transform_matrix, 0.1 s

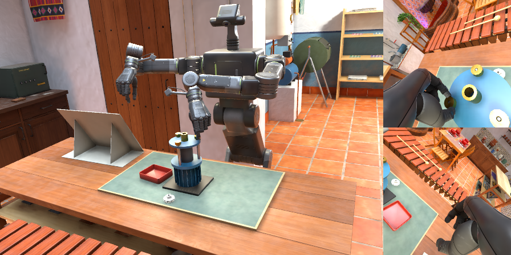R 499 -296 1190, 1 0 -100, 99 15 1, 21, tips 15 22 124, 15 71 125, 6 44 74, -10 40 66, -22 39 60. L 538 48 1068, -1 -1 -100, -74 -67 1, 8, tips 13 -30 124, 17 -62 125, 6 -44 68, -10 -40 61, -21 -40 55. Base. Camera 1572 613 1519, -82 -47 -33, -47 88 -7
right matrix: -0.146 0.989 0.006 0.499 0.989 0.146 -0.001 -0.296 -0.002 0.006 -1.000 1.190; gripper: 0.021; thumb: 0.015 0.022 0.124; index: 0.015 0.071 0.125; middle: 0.006 0.044 0.074; ring: -0.010 0.040 0.066; little: -0.022 0.039 0.060
left matrix: 0.673 -0.739 -0.009 0.538 -0.739 -0.673 -0.009 0.048 0.001 0.012 -1.000 1.068; gripper: 0.008; thumb: 0.013 -0.030 0.124; index: 0.017 -0.062 0.125; middle: 0.006 -0.044 0.068; ring: -0.010 -0.040 0.061; little: -0.021 -0.040 0.055
base: 0.000 0.000 0.000

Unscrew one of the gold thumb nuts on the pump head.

right matrix: -0.146 0.989 0.006 0.499 0.989 0.146 -0.001 -0.296 -0.001 0.006 -1.000 1.190; gripper: 0.020; index: 0.015 0.072 0.125; little: -0.021 0.039 0.059
left matrix: 0.951 -0.308 -0.006 0.538 -0.308 -0.951 -0.003 0.048 -0.005 0.005 -1.000 1.068; gripper: 0.000; thumb: 0.018 -0.048 0.119; index: 0.019 -0.047 0.119; middle: 0.006 -0.044 0.065; ring: -0.010 -0.040 0.059; little: -0.021 -0.040 0.053
